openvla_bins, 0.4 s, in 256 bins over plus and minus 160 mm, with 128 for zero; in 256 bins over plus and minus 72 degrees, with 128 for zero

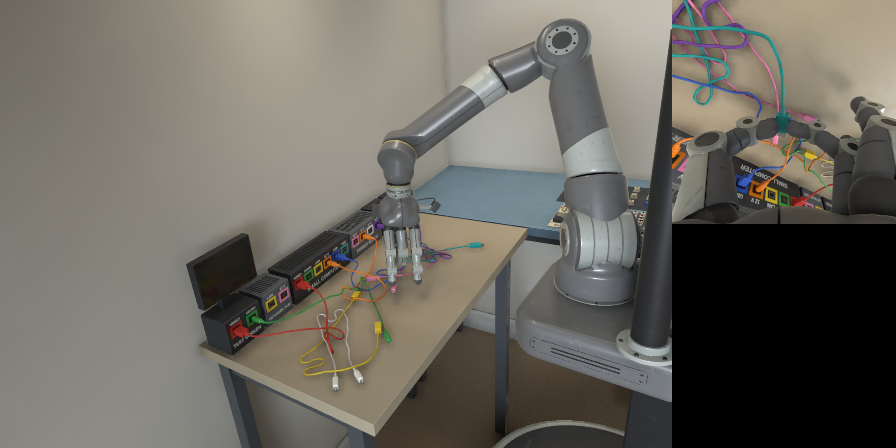R 159 91 1242, 5 93 37, 4 37 -93, 9, tips 0 -19 159, 30 95 176, 0 13 160, -30 97 176. Base. Camera 653, -13 -91 -40

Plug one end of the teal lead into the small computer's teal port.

164 149 113 125 100 115 0 128 128 128 128 128 128 128 128 128 128 128 128 128 128 128
